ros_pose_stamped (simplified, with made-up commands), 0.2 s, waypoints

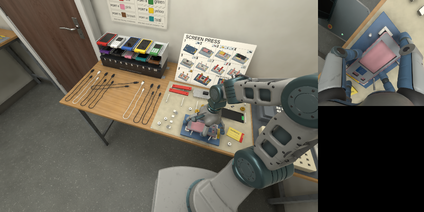R 395 -11 36, -3 2 -100, 98 -19 -3, 66, tips 0 -42 157, 98 0 156, 0 43 157, -99 0 155. Base. Camera 13 173 692, 59 8 -80, 13 -99 0
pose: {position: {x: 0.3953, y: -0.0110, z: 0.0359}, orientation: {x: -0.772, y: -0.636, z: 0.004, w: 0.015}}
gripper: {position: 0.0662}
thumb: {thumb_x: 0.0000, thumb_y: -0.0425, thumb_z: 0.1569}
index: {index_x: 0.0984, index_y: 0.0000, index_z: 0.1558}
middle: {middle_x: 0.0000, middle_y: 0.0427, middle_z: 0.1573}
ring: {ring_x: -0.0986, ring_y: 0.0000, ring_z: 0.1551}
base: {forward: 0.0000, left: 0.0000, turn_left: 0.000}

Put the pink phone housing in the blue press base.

pose: {position: {x: 0.3967, y: -0.0129, z: 0.0358}, orientation: {x: -0.772, y: -0.636, z: 0.003, w: 0.009}}
gripper: {position: 0.0513}
thumb: {thumb_x: 0.0000, thumb_y: -0.0297, thumb_z: 0.1537}
index: {index_x: 0.0983, index_y: 0.0000, index_z: 0.1559}
middle: {middle_x: 0.0000, middle_y: 0.0209, middle_z: 0.1503}
ring: {ring_x: -0.0982, ring_y: 0.0000, ring_z: 0.1553}
base: {forward: 0.0002, left: 0.0000, turn_left: 0.000}
